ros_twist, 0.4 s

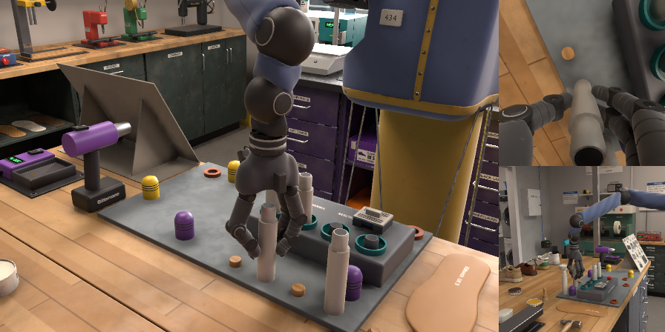R 860 48 964, 0 0 -100, -91 42 0, 23, tips 0 -23 176, 15 23 177, -15 23 178. Base. Camera 1459 473 1428, -73 -56 -39, -61 79 0

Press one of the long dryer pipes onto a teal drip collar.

twist: {linear: {x: 0.000, y: 0.000, z: 0.000}, angular: {x: 0.00, y: 0.00, z: 0.00}}
gripper: {position: 0.006}
thumb: {thumb_x: 0.000, thumb_y: 0.034, thumb_z: -0.018}
index: {index_x: 0.000, index_y: -0.028, index_z: -0.012}
middle: {middle_x: 0.000, middle_y: -0.031, middle_z: -0.015}
cmd_vel: {linear: {x: 0.000, y: 0.000}, angular: {z: 0.000}}
